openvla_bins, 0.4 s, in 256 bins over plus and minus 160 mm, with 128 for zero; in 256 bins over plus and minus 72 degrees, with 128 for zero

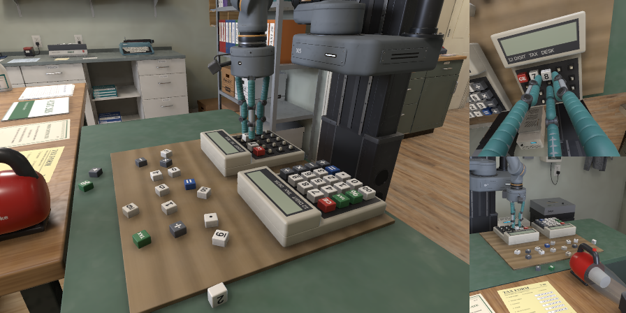R 44 -66 723, 2 91 42, -81 -23 53, 27. Camera 328, 0 -90 -43

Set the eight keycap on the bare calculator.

128 134 131 128 128 128 74
